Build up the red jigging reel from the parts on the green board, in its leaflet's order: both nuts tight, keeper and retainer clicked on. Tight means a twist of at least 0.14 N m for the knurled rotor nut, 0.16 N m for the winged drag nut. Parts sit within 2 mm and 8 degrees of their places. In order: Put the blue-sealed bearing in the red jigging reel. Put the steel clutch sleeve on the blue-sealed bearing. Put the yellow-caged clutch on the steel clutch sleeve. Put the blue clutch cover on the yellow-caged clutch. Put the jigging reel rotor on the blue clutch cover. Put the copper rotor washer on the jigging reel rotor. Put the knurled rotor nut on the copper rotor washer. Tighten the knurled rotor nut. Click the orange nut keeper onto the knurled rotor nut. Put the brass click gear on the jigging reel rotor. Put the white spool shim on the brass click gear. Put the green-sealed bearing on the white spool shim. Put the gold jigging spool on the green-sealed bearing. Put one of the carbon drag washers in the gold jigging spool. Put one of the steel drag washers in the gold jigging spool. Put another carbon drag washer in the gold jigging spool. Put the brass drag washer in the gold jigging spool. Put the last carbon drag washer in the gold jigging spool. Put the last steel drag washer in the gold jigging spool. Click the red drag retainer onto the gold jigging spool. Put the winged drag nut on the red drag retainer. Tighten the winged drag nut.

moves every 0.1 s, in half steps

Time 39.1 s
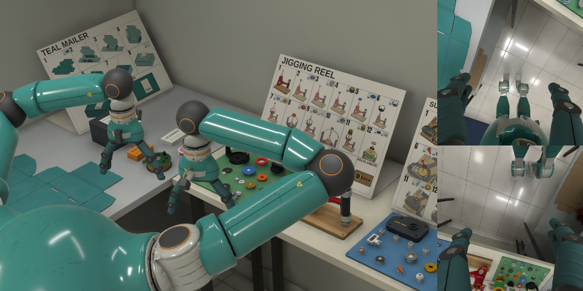C531 R476734574500600499406500534126t500425646i512574647m488574647e541693543 L431733620500600500594500467126t500575645i512426647m488426647e360693632

hold
B502499496
B507496485
B514491471
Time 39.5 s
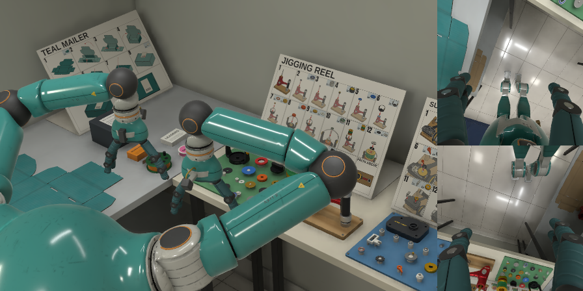C531 R479733573500600499407501537126t500425646i512574647m488574647e543693542 L435732620500600500593500464126t500575645i512426647m488426647e363693633

B521486457
B527482445
B531479437
B533477431
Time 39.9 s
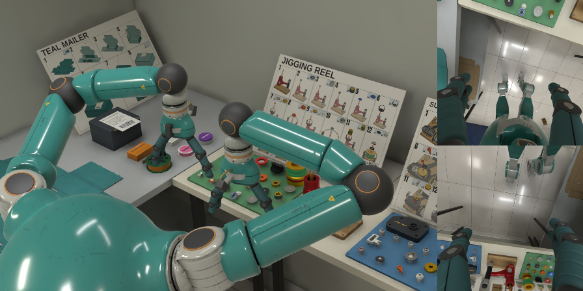C531 R501734568500600499415501553126t500425646i512574647m488574647e557693527 L466733622500600500586500449126t500575645i512426647m488426647e394693646

B534476428
B534477429
B533478432
B529480439
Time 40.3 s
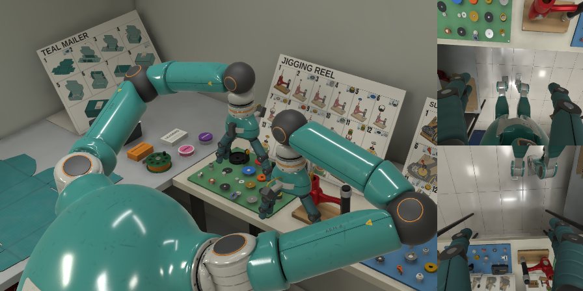C531 R523734558500600499427500568126t500425646i512574647m488574647e572693504 L500733618500600500574500433126t500575645i512426647m488426647e439693656

B524483448
B519487460
B513492474
B506497488
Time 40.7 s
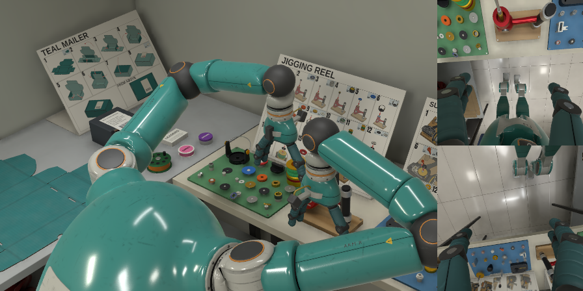C531 R538734548499600499436500577126t500425646i512574647m488574647e578693489 L522733611499600500565500424126t500575645i512426647m488426647e465693657

hold
hold
hold
hold
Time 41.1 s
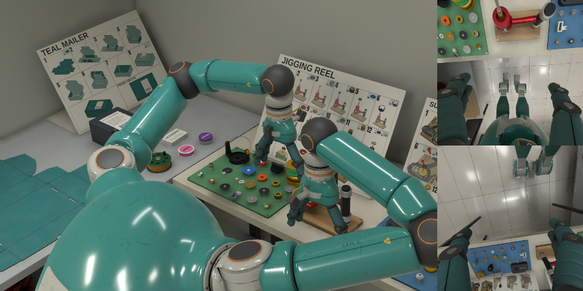C531 R537734548500600499436500577126t500425646i512574647m488574647e578693489 L521733611500600500565500424126t500575645i512426647m488426647e466693657

hold
hold
hold
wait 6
R507498506500486500500 L491502510504500494500t500497500i500503500m500503500
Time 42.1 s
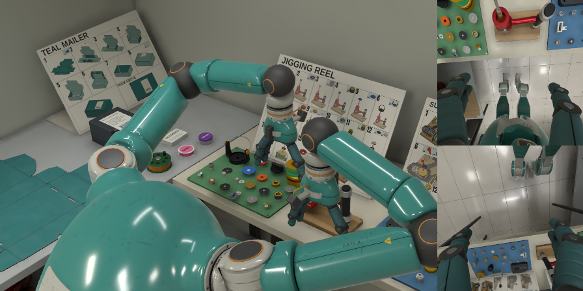C531 R537734548500600499436500577126t500425646i512574647m488574647e578693489 L522733611500600500565500424126t500575645i512426647m488426647e466693657

R511494513502472499500 L481508522508502488500t500489500i500511500m500511500
R516492519502468499500 L469526538509502486500t500488500i500512500m500512500
R522490524500468500500 L460544547510502487500t500490500i500511500m500511500
R528488528500468500500 L453554557510502487500t500493500i500511500m500511500
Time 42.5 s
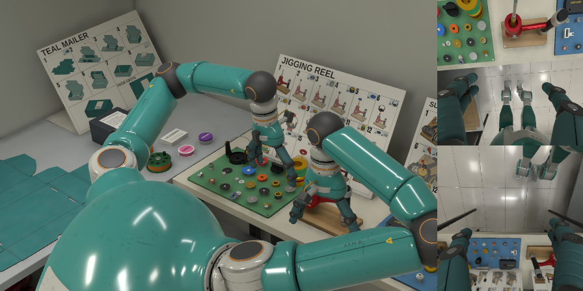C531 R541732552499600500420500561126t500425646i512574647m488574647e579695492 L515738618509599507564500423107t500563646i512439647m488439647e455696663

R532484533499468498500e501494519 L450560560509502486500t500494500i500511500m500511500
R533482536499468498500e497484520 L449562563509502486500t500494500i500511500m500511500
R534482538499466498500e496482519 L449560563510502487500t500494500i500511499m500511499
R537484539500466500500e496484519 L449562563512502487500t500493500i500511494m500511494
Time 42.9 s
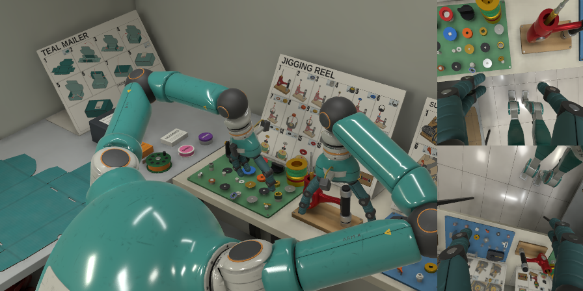C531 R547729559500600499409500542126t500425646i512574647m488574647e579692496 L506750631519597514563499422088t500556646i512451647m488451647e434702669

R539482539502468499500e495484521 L451562562512502487500t500492500i500512489m500512489
R537482539501468497500e495482521 L450560560510500487500t500491498i500512485m500512485
R537482539499468498500e493478522 L450562560510500487500t500491495i500511490m500511490
R533484536500468500500e493482522 L455558556509502486500t500491491i500510494m500510494
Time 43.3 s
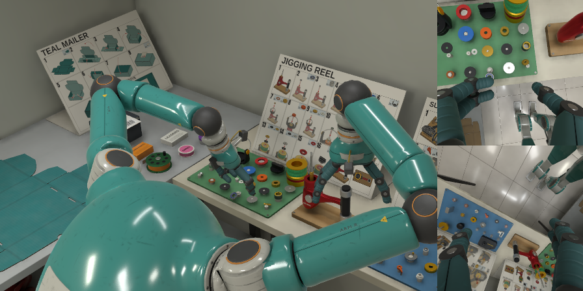C531 R556725569500600499401500515126t500425646i512574647m488574647e578688501 L494765646529593523562500422058t500544644i512469632m488469632e411705668

R531486531502468499500e495490521 L462552547510502487500t500490488i500508498m500508498
R527488526501468497500e495490521 L475544529507502491500t500489488
R521490522499466498500e493484516 L487536511t500491492i500503500m500503500
R515494518500466500500e496492512 L497520503502500499500t500493497
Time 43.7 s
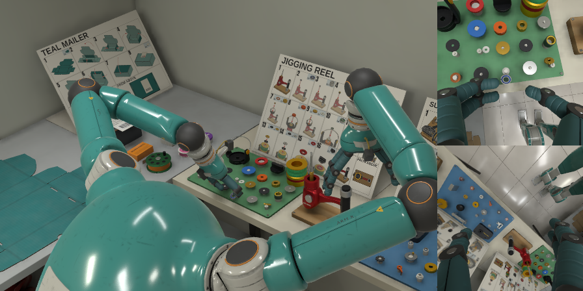C531 R562722575500600499401500490126t500425646i512574647m488574647e577686505 L488775653536589527561500421037t500531630i512476630m488476630e400704665

R511494513502470499500e499498509 Lt500494499
R507498506502482499500 L500500500t500505504i500501500m500501500
R503500501500494500500 Lt500497500i500500501m500500501
R500500500 Li500500501m500500501
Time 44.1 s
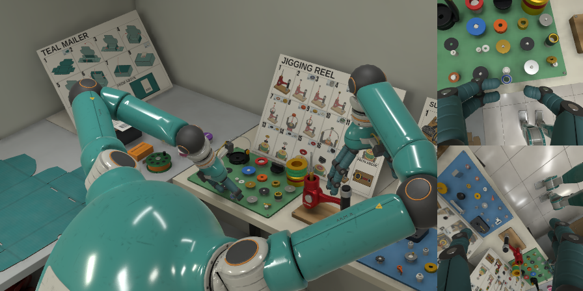C531 R564721576500600500403500475126t500425646i512574647m488574647e577686507 L488776653536589528561500421035t500529631i512477631m488477631e401705665

Li500499500m500499500
Li500500499m500500499
hold
hold
L506514510499500498500
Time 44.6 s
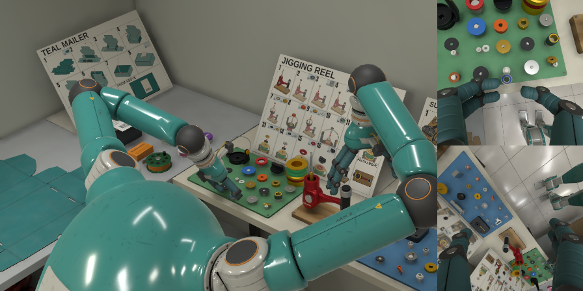C531 R564721576500600500403500475126t500425646i512574647m488574647e576686507 L488776653536589528561500421030t500524629i512477630m488477630e401705665

L510526520
L512528519
L509522512
L506514504
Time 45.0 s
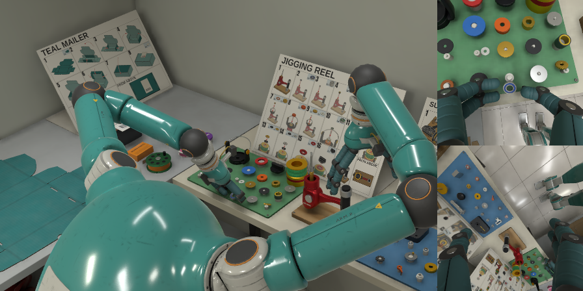C531 R564721577500600500403500476126t500425646i512574647m488574647e576686507 L490781657536589527561500421030t500524629i512477630m488477630e402708666

hold
hold
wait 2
Lt500496500i500504500m500504500
hold
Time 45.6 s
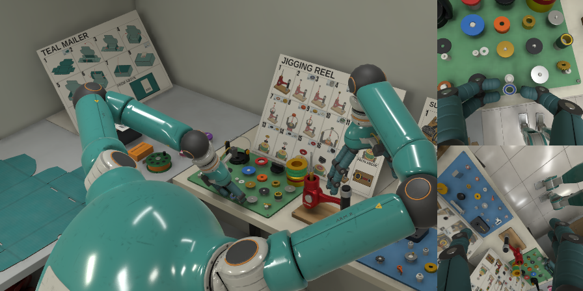C531 R564721576500600500403500476126t500425646i512574647m488574647e576686507 L490782657536589528561500421026t500522629i512479630m488479630e402708667

Lt500496500i500505500m500504500
Lt500497500i500505500m500504500
Lt500497500i500504500m500504500
Lt500497500i500505500m500504500
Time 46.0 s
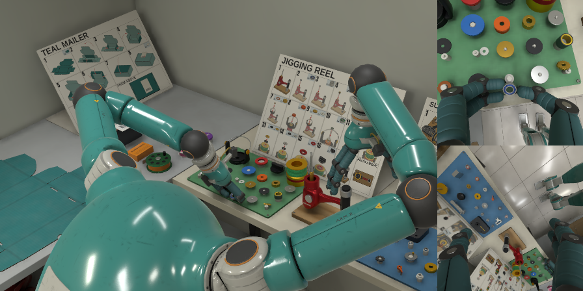C531 R564721576500600500403500476126t500425646i512574647m488574647e576686507 L490782657536589528561500421017t500519630i512484630m488484630e402708667

Lt500497500i500505500m500504500
Lt500496500i500505500m500504500
Lt500501500i500505500m500500501
Lt500499499i500501500m500501500
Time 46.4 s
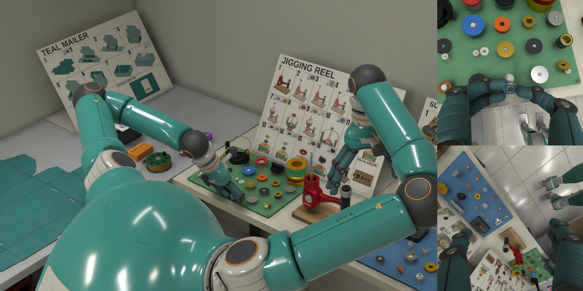C531 R564721576500600500403500476126t500425646i512574647m488574647e576686507 L490782657536589528561500421013t500518630i512488631m488486631e402708667

Lt500497497i500502498m500502498
hold
Lt500497498
Lt500496499i500503499m500504499
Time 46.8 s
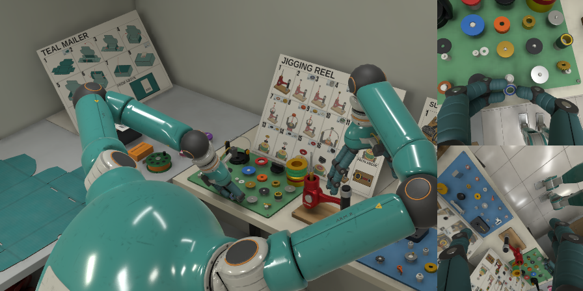C531 R564721576500600500403500476126t500425646i512574647m488574647e576686507 L490782657536589528561500421013t500517629i512488630m488485630e402708667

hold
hold
hold
L500492500m500505498
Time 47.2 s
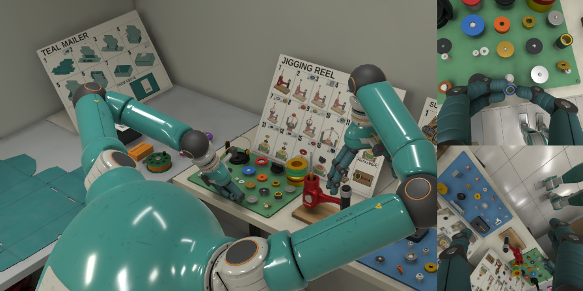C531 R564721576500600500403500476126t500425646i512574647m488574647e576686507 L490782657536589527561500421013t500517630i512488631m488485631e402708667

L500482500500498500500t500495497
L504470500494488500500
L510462498487480501500
L529450491482476505500i500503498
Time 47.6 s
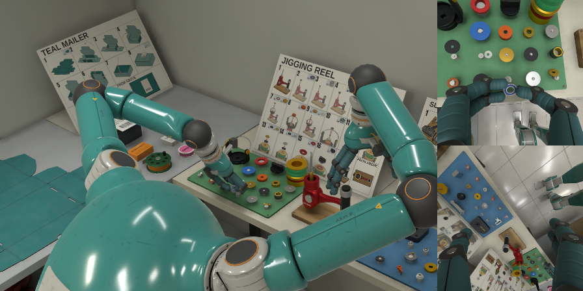C531 R564721576500600500403500476126t500425646i512574647m488574647e576686507 L492775657533591525569495428013t500517630i512488631m488485631e403706666

L547442482481474507500
Re500502500 L560436477480474510500e586498516
L566434472481474512500
L568430471483474511500
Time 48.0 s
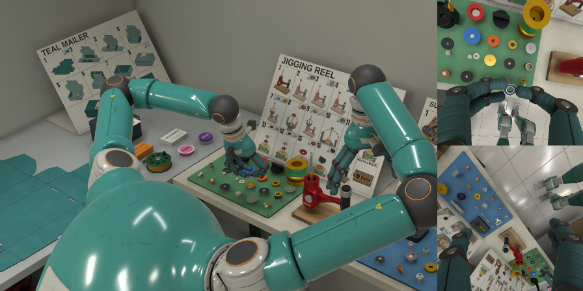C531 R564721576500600500403500476126t500425646i512574647m488574647e576686507 L505760651522596517582491444013t500517630i512488630m488485631e420706670

L570430471485474510500
L570432471485472512500i500504498
L568434471485472512500
L569434473485472512500
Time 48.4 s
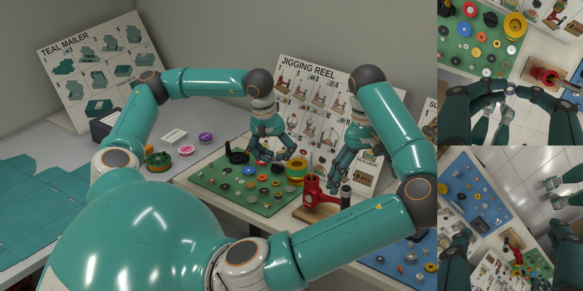C531 R564721576500600500403500476126t500425646i512574647m488574647e576686507 L518747645512599510592492461013t500517630i512488630m488485631e443703668

L571434473486474514500
L570432471488474513500e596458454
L568438471490472513500e582442447
L563458474494472507500e567454451
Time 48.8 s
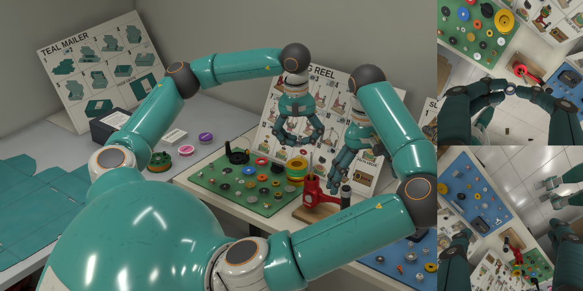C531 R564721577500600500403500476126t500425646i512574647m488574647e576685507 L533732639501600501598499481013t500517630i512488630m488485631e464694658

L555484476498472501500
L535512486500472500500
L516526496500474500500
L503522501501484497500
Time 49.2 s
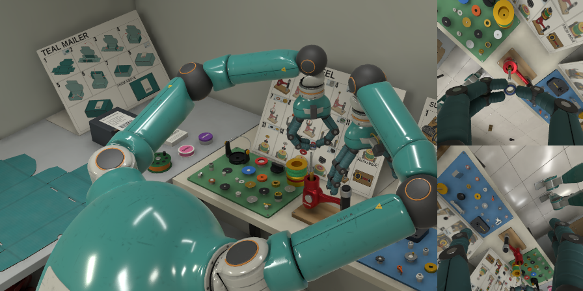C531 R564721576500600500403500476126t500425646i512574647m488574647e576686507 L541733635499600500600501502013t500517630i512488630m488485631e471693653

hold
hold
hold
hold
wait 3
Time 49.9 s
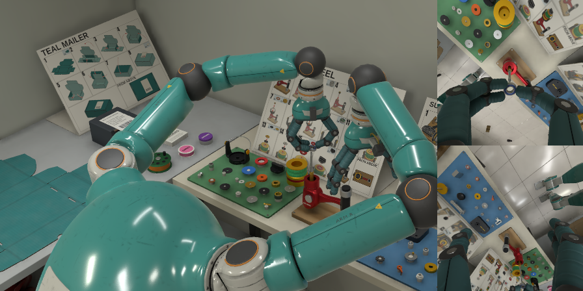C531 R564721576500600500403500476126t500425646i512574647m488574647e576686507 L541734635500600500600500504013t500517630i512488630m488485631e471693654

L500516504
L498534511
L497550510498500501500
L500556504
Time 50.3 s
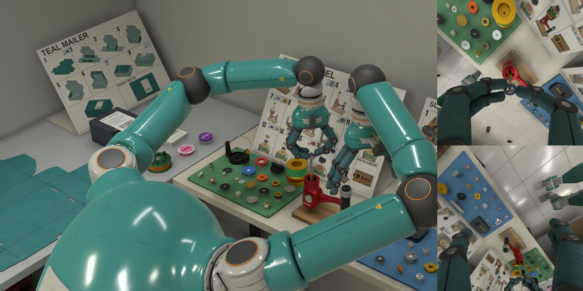C531 R564721577500600500403500476126t500425646i512574647m488574647e576686507 L541742637500600499600500504013t500517630i512488630m488485631e470696655

L500554500
L499548498
L500536500
L500524500
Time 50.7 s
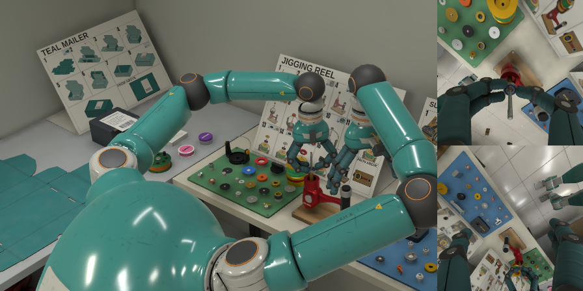C531 R564721576500600500403500476126t500425646i512574647m488574647e576686507 L541752637500600500600500504013t500517630i512488630m488485631e469702657

L500518500
L499518498
L499518498t500496498i500502499
L499518498
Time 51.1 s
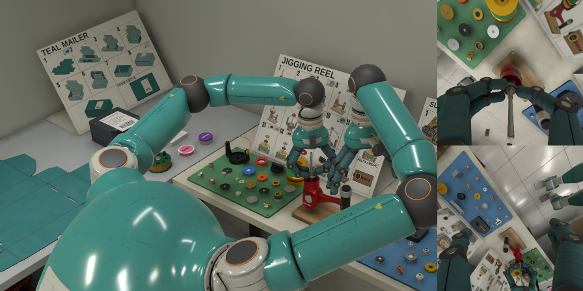C531 R564721577500600500403500476126t500425646i512574647m488574647e576686507 L541755637500600500600500504013t500517630i512488630m488485631e469704657

L499512498t500495498i500503499
Lm500505497
Li500503498m500506497
hold
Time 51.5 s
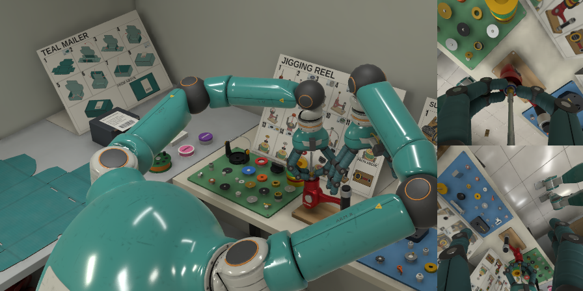C531 R564721577500600500403500476126t500425646i512574647m488574647e576686507 L541756637500600500600500504013t500517630i512489630m488486631e469704658

Lt500496498i500502499m500504498
Lt500498499i500501500m500501499
Lt500501500i500499500m500499500
Lt500502500i500498500m500497500
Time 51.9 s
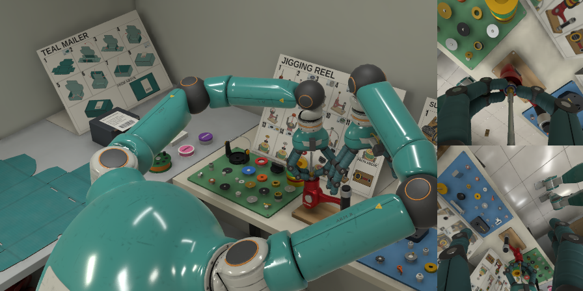C531 R564721576500600500403500476126t500425646i512574647m488574647e576686507 L541756637500600500600500504014t500517630i512488630m488485631e469704658

Lt500504500i500496500m500496500
Lt500505500i500495500m500495500
Lt500504500i500492500m500495500
hold
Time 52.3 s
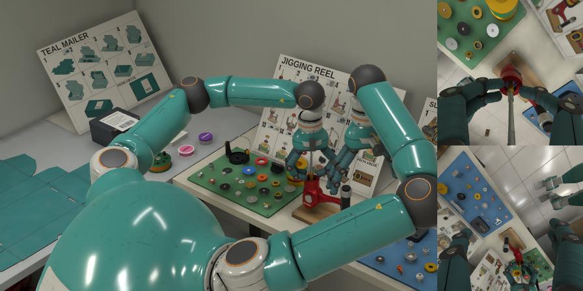C531 R564721576500600500403500476126t500425646i512574647m488574647e576686507 L541756637500600500600500504025t500522630i512481630m488480631e469704657

hold
hold
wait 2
L500484500
L501466502
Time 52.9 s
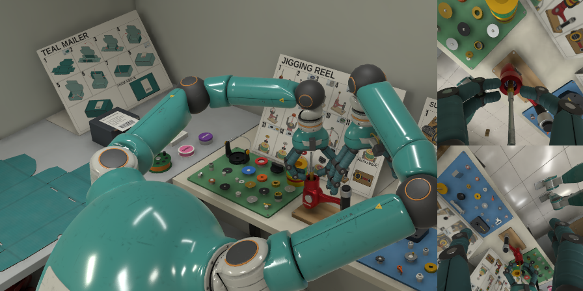C531 R564721577500600500403500476126t500425646i512574647m488574647e576686507 L541755637500600500600500504027t500523630i512479630m488478631e469704657

L501446502
L500436500
L502430499
L502436499
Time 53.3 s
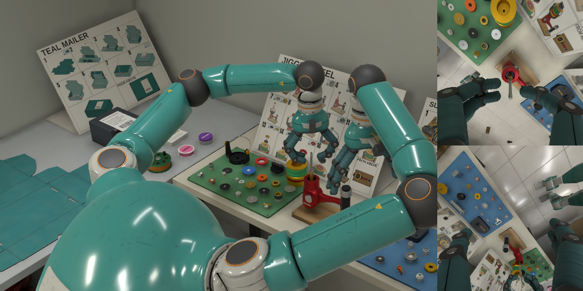C531 R564721576500600500403500476126t500425646i512574647m488574647e576686507 L541742637500600500600500504027t500523630i512479630m488478631e470698656

L500450500
L500466500
L500482500
hold
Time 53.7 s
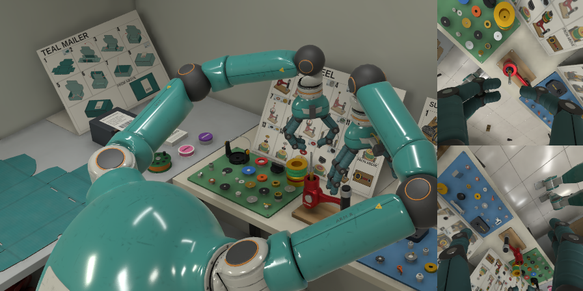C531 R564721576500600500403500476126t500425646i512574647m488574647e576686507 L541734637500600499600500504027t500523630i512479630m488478631e470694654

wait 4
L498500501
hold
hold
hold
Lt500502502i500498503m500498502
Lt500512511i500487511m500487510
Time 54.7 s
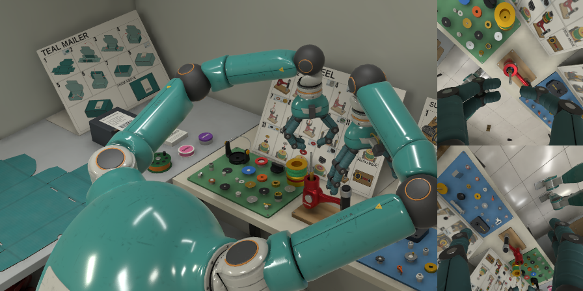C531 R564721576500600500403500476126t500425646i512574647m488574647e576686507 L541734637500600499600500504028t500524630i512478631m488478631e470694654

Lt500528517i500468517m500468517
Lt500540513i500460513m500460513
Lt500538504i500466505m500466505
hold
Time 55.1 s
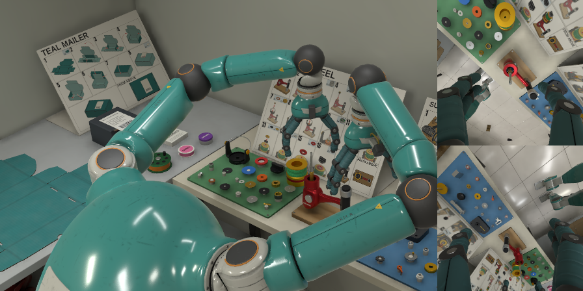C531 R564721576500600500403500476126t500425646i512574647m488574647e576686507 L541734637500600499600500504109t500564647i512438648m488438648e470694654

Lt500511498i500488498m500488498
Lt500504499
hold
Lm500499500
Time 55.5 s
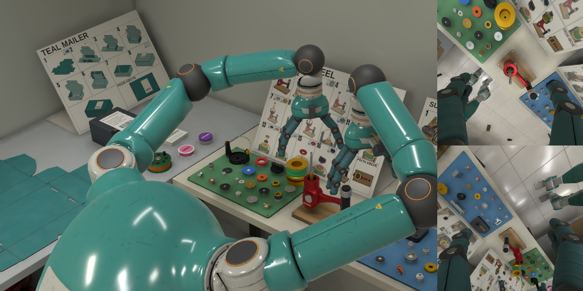C531 R564721576500600500403500476126t500425646i512574647m488574647e576686507 L541734637500600499600500504126t500575645i512426647m488426647e470694654

L493500505t500491500i500509500m500509500
L484498515t500487500i500512500m500512500
L467506530501498502500t500489500i500511500m500511500
L450520543t500492499i500510499m500511499
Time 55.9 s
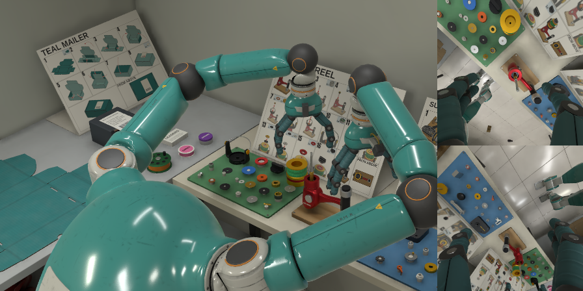C531 R564721576500600500403500476126t500425646i512574647m488574647e576686507 L535735642500600500600500505106t500562646i512439647m488439647e467694657

L438532556500500500500t500494500i500511500m500511500
L429538562t500494500i500511500m500511500e419514540
L426538565t500494500i500512500m500512500
L428538562t500493500i500512500m500512500
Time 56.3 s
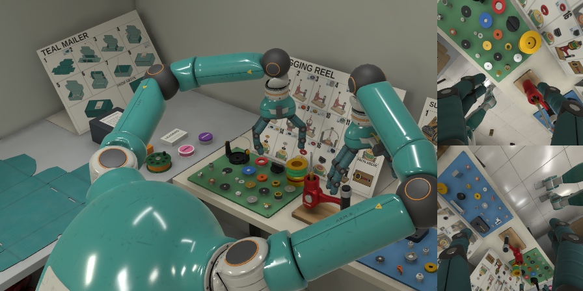C531 R564721576500600500403500476126t500425646i512574647m488574647e576686507 L520743655500600500600500505085t500555646i512453647m488453647e450698665

L428538564t500492500i500512500m500512500
L426538565t500491500i500512500m500512500
L428538564t500491500i500512500m500512500
L428538564t500491500i500512500m500512500
